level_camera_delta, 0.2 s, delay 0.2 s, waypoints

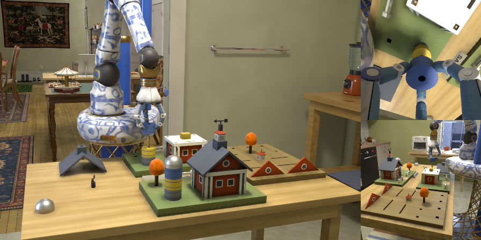R -112 333 1456, 0 100 0, 30 0 -96, 43, tips 0 -29 145, 26 16 145, -25 15 146. Base. Camera 488, 0 21 98, 100 -2 0

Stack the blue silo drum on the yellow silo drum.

R499507500498500499485t500532482i462475472m539477473 B500500500
